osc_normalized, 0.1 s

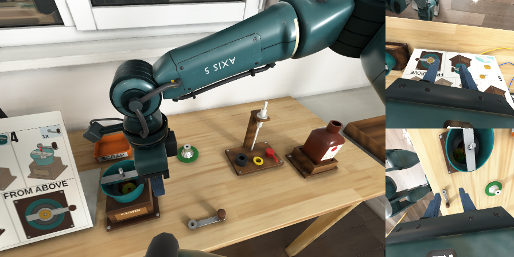R 337 31 172, -1 0 -100, 99 12 -1, 44. L 282 386 209, 0 0 -100, 0 100 0, 48. Base. Head -8 41. Camera 113 -12 499, 75 -10 -66, -14 -99 0

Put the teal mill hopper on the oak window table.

[0.069, 0.114, 0.030, 0.013, 0.000, 0.001, 0.20, 0.000, 0.000, 0.000, 0.000, 0.000, 0.000, 0.13, 0.000, 0.000, 0.000, 0.000, 0.000]
